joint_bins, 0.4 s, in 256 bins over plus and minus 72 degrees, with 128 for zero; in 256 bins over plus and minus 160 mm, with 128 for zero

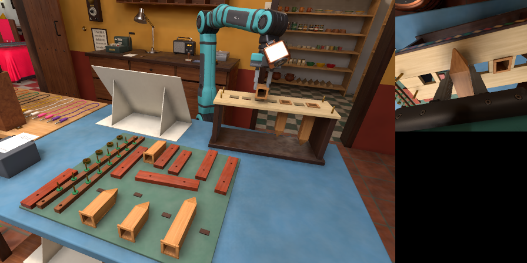R joints -24 -13 106 -6 78 36, 525 177 1021, 18 -4 -98, 20 98 0, 33. Base. Camera 1351 -55 1248, -88 -1 -47, -3 100 4

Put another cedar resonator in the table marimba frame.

128 128 130 128 126 128 63 128 128 128
